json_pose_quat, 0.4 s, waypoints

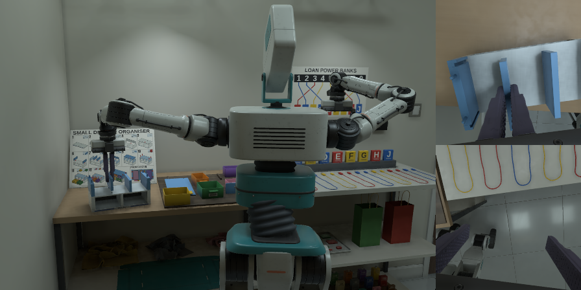R 419 -300 1138, 0 0 -100, 0 -100 0, 128. L 206 665 980, -1 0 -100, 47 -88 0, 9. Base. Camera -1283 133 1416, 98 5 -19, 6 -100 1
{"right": {"position": [0.419, -0.300, 1.138], "rotation": [0.000, -1.000, 0.000, 0.000], "gripper": 0.128}, "left": {"position": [0.206, 0.665, 0.980], "rotation": [0.001, 0.971, 0.240, -0.004], "gripper": 0.009}, "base": [0.000, 0.000, 0.000]}

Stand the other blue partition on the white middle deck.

{"right": {"position": [0.420, -0.300, 1.138]}, "left": {"position": [0.206, 0.664, 0.966], "rotation": [0.001, 0.971, 0.241, 0.000], "gripper": 0.000}}
